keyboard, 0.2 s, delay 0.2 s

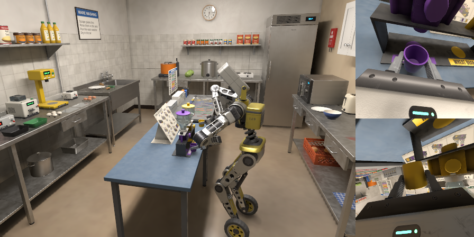R 208 720 2013, -72 40 57, -62 0 -78, 53. L 115 820 1722, -83 41 36, 40 -1 92, 53. Base. Camera 875, -1 32 95, 100 2 0

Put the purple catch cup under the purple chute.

R> a14 f33 s29 q5 x10 L> x10
